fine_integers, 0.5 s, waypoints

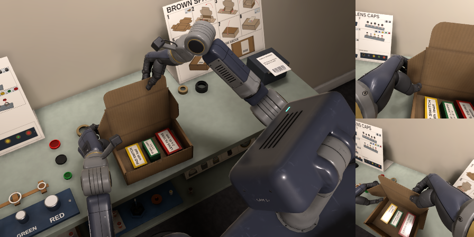R 606 0 1037, -8 46 -88, 100 7 -6, 0, tips 16 40 124, 20 52 126, 5 51 124, -12 49 121, -27 48 109. L 593 159 908, 46 -60 -66, -88 -39 -27, 36, tips 15 -22 124, 21 -73 125, 4 -73 125, -13 -73 122, -28 -75 109. Base. Camera -99 283 1758, 57 -31 -76, -50 -87 -2
60584,-16,103663,-18684,-19802,-4023,0,1586,4004,12364,2034,5217,12580,518,5094,12425,-1243,4854,12118,-2655,4763,10853,59327,15905,90760,21433,-15896,11696,3624,1453,-2156,12417,2089,-7270,12504,449,-7290,12543,-1273,-7321,12174,-2785,-7487,10930,0,0,0

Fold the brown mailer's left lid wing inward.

60560,80,102736,-18712,-19754,-3801,30,1802,7227,10651,1923,3049,11499,507,4334,12005,-1136,4366,11910,-2604,4721,10817,58803,16347,90768,20691,-16409,11080,3617,1439,-2164,12418,2086,-7273,12502,446,-7289,12539,-1276,-7323,12171,-2780,-7481,10932,15,-4,3
